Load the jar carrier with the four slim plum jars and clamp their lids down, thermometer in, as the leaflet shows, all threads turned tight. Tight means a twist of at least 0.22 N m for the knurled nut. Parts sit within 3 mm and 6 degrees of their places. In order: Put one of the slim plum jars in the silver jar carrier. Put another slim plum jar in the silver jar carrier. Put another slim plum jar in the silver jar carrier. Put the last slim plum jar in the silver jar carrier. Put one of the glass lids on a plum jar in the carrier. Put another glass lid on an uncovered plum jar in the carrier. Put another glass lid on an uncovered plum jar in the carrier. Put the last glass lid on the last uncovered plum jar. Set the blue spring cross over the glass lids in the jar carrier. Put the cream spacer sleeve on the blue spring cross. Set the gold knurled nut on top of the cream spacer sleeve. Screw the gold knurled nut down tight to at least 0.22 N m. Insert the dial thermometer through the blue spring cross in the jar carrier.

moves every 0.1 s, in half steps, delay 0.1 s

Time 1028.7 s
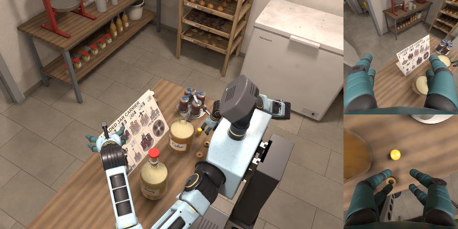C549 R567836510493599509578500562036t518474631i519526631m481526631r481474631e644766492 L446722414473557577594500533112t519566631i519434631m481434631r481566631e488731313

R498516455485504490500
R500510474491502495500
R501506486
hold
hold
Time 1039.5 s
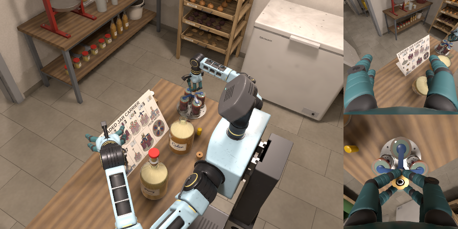C549 R546812576500600500476500597001t521494627i519511629m481513630r481486630e606756526 L446722415473557577594500533112t519566631i519434631m481434631r481566631e488731312

R507502495500638500500
R507502495500638500500
R505502494502636501500
R505502494500636500500
R505502494500638500500t498508496i500477487m500476487r500525487e492516491
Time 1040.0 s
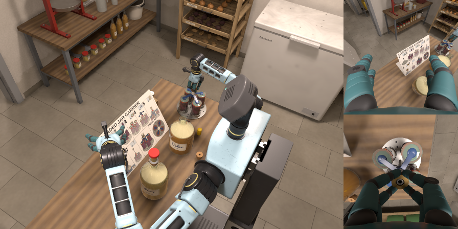C549 R546812576501600500571500571001t521493627i519511629m481512629r481486630e604761525 L446722415473557577594500533112t519566631i519434631m481434631r481566631e488731312

R504502493500638500500t498503498i500485492m500483492r500518491e490518490
R504502493502630501500t498493502i500500499m500498499r500504498
R502502494502592501500t498485504i500511502m500509502r500493501
Rt498484503i500513502m500511501r500492501
Rt498486503i500514502m500512502r500492502
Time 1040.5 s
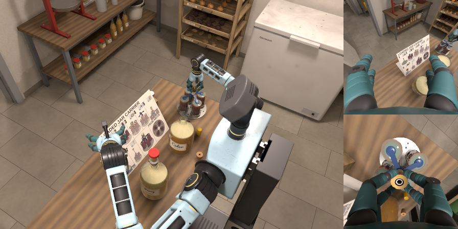C549 R547812575500600500600500497021t520480631i519518630m481518631r481480630e602764523 L447722414473557577594500533112t519566631i519434631m481434631r481566631e488731312

Rt498492501i500507501m500506501r500494501
R501498498500500500500t499499500i500502500m500502500r500498500
R501498498t500503500i500499500m500499500
R501498498500492500500r500501500
R501498498500454500500
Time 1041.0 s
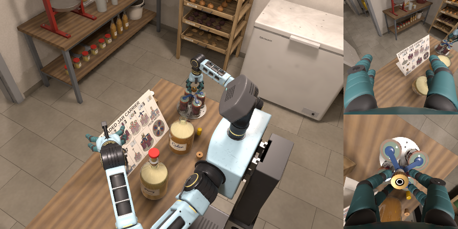C549 R547812575500600500600500497031t518476631i519524631m481523631r481476631e602764523 L446722414473557577594500533112t519566631i519434631m481434631r481566631e488731312

R501498498500410500500
R501498498500378500500
R503498500500366500500
R501498498500362500500
R503498500499362502500
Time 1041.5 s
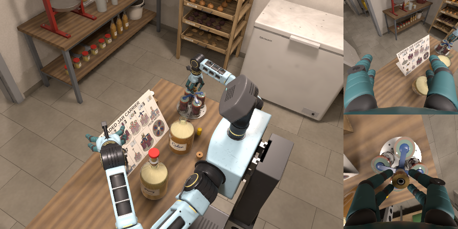C549 R546812575501600500570499572030t518477632i519523631m481523631r481477631e604761525 L446722414473557577594500533112t519566631i519434631m481434631r481566631e488731312

R501498498499362502500
R503498500499364502500
R501498498500364500500
R501498498500364500500
R501498498500362500500
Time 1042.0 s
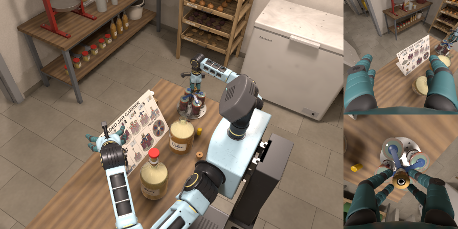C549 R546812575500600500474500597030t518477632i519523631m481523631r481477631e605757526 L446722414473557577594500533112t519566631i519434631m481434631r481566631e488731312

R503498497499362502500
R501498498499362502500
R501498498500362500500
R503498500500362500500
R501500498500362500500
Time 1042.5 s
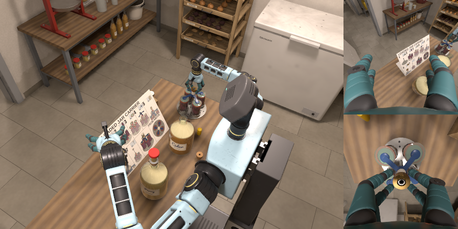C549 R546812575500600500404500526030t518477632i519523631m481523631r481477631e607754527 L446722414473557577594500533112t519566631i519434631m481434631r481566631e488731312

R501500498498364499500
R501498498500364500500
R503498497500364500500
R503498497500362500500
R501498498500362500500
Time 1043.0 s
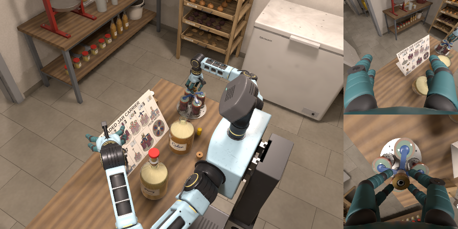C549 R546812575500600500428500431030t518477632i519523631m481523631r481477631e607752528 L446722414473557577594500533112t519566631i519434631m481434631r481566631e488731312

R501498498500362500500
R501498498500362500500
R501500498500362500500t500506500i500494500m500494500r500506500
R501498498500362500500i500490500r500510500
R501498498500370500500t500506500i500495500m500494500r500505500
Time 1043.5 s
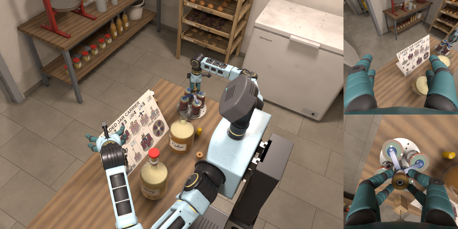C549 R546812575500600500523500403021t518481632i519519631m481519631r481481631e607750529 L446722414473557577594500533112t519566631i519434631m481434631r481566631e488731312

R501498498500410500500t500506500i500495500m500494500r500506500
R503498497500454500500t500506498i500492497m500492497r500510497
R503498497t500515493i500477489m500478489r500525488
Rt500522488i500468481m500468480r500535479
Rt499518490i500475485m500472484r500530482
